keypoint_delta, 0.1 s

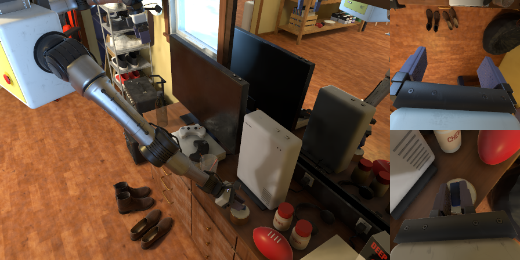R 185 991 750, 79 58 -19, -24 1 -97, 19. L -227 471 1239, 15 99 -6, 38 -11 -92, 94. Base. Camera 1697, 0 62 78, 100 0 0

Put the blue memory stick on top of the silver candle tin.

R502514500497498481506498518 L500500500 B500500500
